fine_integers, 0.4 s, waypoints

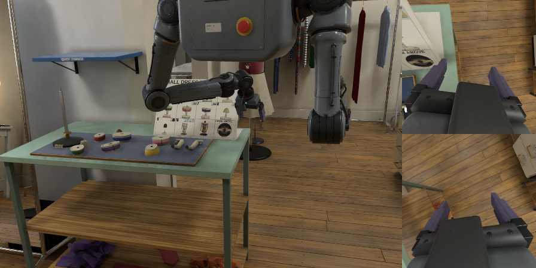R 429 -220 923, 50 0 -87, 0 -100 0, 94. L 428 130 922, 50 0 -87, 0 -100 0, 94. Base. Camera -1004 -450 1327, 82 49 -30, 50 -87 -4
42856,-21985,92274,30335,11,8094,9400,42834,12995,92205,30340,-26,8099,9400,0,0,0

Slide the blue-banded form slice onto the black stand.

42869,-21982,92279,30332,12,8094,9400,36338,27353,91880,29737,-2516,8248,8400,7,3,0
